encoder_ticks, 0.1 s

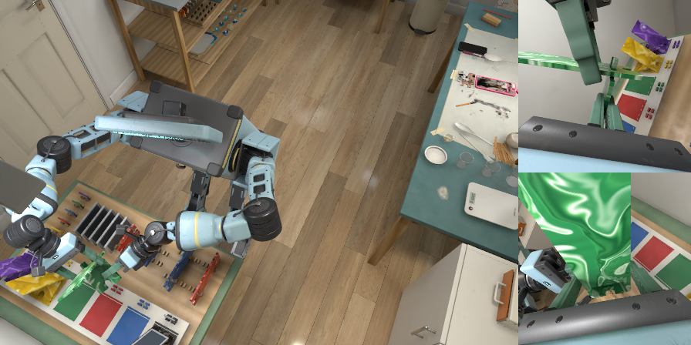R joints 144 17 -100 53 138 -81 -10, 622 -50 326, 2 57 -82, 73 -56 -38, 81. L joints 153 27 -115 108 48 -31 27, 604 -8 288, 72 -56 -40, -62 -26 -74, 5. Torso joints 395. Base. Camera 726 548 1417, -47 -21 -86, -38 92 -1
3683,2242,914,2646,3621,1123,1937,81,3784,2360,734,3279,2595,1693,2351,5,395,0,0,2048

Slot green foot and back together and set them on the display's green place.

3681,2243,915,2651,3620,1129,1938,71,3787,2355,740,3278,2599,1693,2352,0,395,0,0,2048
